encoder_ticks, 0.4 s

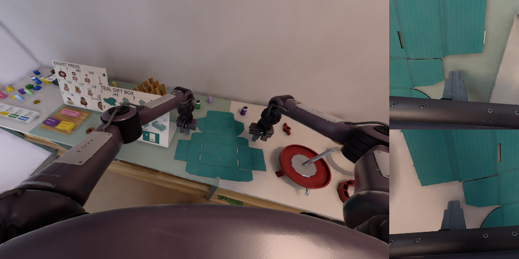R joints 69 49 -89 67 -70 -7 122, 531 -356 35, 0 0 -100, 25 97 0, 0. L joints 72 0 -93 37 -73 -8 111, 579 41 34, 0 0 -100, 25 97 0, 0. Torso joints 798. Base. Head 0 54. Camera 131 -2 699, 58 0 -81, 0 -100 0
2827,2600,1030,2815,1256,1966,3439,0,2863,2049,990,2466,1216,1952,3311,0,798,0,0,2048,2047,2665

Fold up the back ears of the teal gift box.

2823,2599,1029,2812,1260,1966,3437,0,2861,2046,989,2463,1218,1952,3311,0,799,0,0,2048,2046,2664
